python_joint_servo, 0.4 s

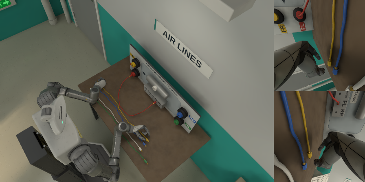R joints 9 14 -44 101 -47 -90 13, 537 -236 825, 14 -83 -54, 99 16 0, 20, tips 14 25 134, 16 76 135, 7 47 80, -11 43 71. L joints 8 46 -47 111 -27 -89 31, 515 432 827, 6 84 -54, -100 8 1, 20, tips 14 -26 134, 16 -76 135, 6 -47 80, -11 -43 71. Torso joints 760. Base. Camera 131 -603 2493, 31 39 -87, 80 -61 1
right.servo_j([0.161, 0.247, -0.761, 1.767, -0.828, -1.576, 0.227])
right.gripper.move(0.020)
right.move_thumb(0.014, 0.025, 0.134)
right.move_index(0.016, 0.076, 0.135)
right.move_middle(0.007, 0.047, 0.080)
right.move_ring(-0.011, 0.043, 0.071)
left.servo_j([0.142, 0.810, -0.816, 1.932, -0.474, -1.556, 0.534])
left.gripper.move(0.020)
left.move_thumb(0.014, -0.026, 0.134)
left.move_index(0.016, -0.076, 0.135)
left.move_middle(0.006, -0.047, 0.080)
left.move_ring(-0.011, -0.043, 0.071)
torso.move(0.760)
base.move(0.000, 0.000, 0.000)

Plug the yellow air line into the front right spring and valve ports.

right.servo_j([0.159, 0.240, -0.760, 1.752, -0.842, -1.585, 0.238])
right.move_index(0.016, 0.076, 0.136)
right.move_middle(0.006, 0.047, 0.080)
right.move_ring(-0.011, 0.044, 0.070)
left.servo_j([0.139, 0.797, -0.816, 1.918, -0.486, -1.569, 0.546])
left.move_thumb(0.014, -0.025, 0.134)
left.move_index(0.016, -0.075, 0.136)
